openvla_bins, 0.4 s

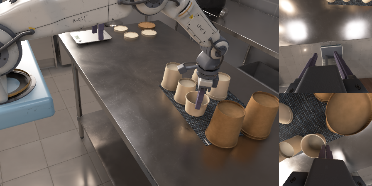R 210 43 892, -4 75 66, -16 65 -75, 2. L -154 -220 915, -6 81 58, 48 53 -70, 57. Camera 638, 6 -81 -58

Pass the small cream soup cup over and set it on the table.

90 113 102 131 81 96 0 189 157 116 123 129 126 108
